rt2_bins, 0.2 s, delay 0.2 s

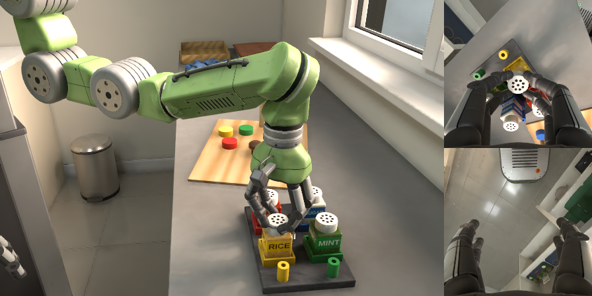R 383 -69 137, 0 0 -100, 0 100 0, 126, tips 18 -74 147, 18 74 147, -18 74 147, -18 -74 147. L 525 385 103, 0 0 -100, -96 -29 0, 15, tips 19 15 146, 18 -16 146, -18 -16 146, -18 17 146. Base. Camera 869 -15 508, -69 56 -46, 64 77 -2

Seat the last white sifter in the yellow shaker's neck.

0 128 128 128 128 128 128 0 128 128 128 128 128 128 128 128 128 128 128 128 128 128 130 128 128 128 220 128 130 128 128 126 128 128 126 128 128 130 128 128 128 128
